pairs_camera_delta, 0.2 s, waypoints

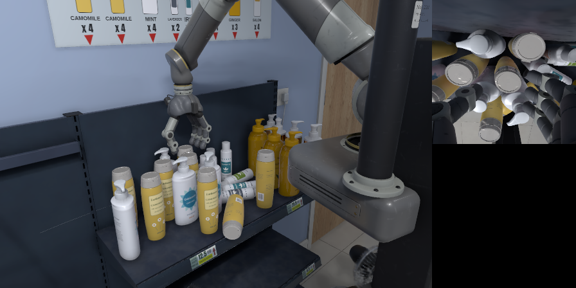R -101 1 1039, 2 94 35, 75 -24 61, 71, tips 0 -48 176, 30 46 178, 0 46 178, -30 46 178. Base. Camera 601, -3 -94 -33

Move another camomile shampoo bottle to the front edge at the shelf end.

position x=+4 y=+2 z=+9 rotation rx=-0.5 ry=+4.6 rz=+1.4 grip=+1 thumb thumb_x=+0 thumb_y=+0 thumb_z=+0 index index_x=+0 index_y=+0 index_z=+0 middle middle_x=+0 middle_y=+0 middle_z=+0 ring ring_x=+0 ring_y=-1 ring_z=+0 | base forward=+0 left=+0 turn_left=+0.0
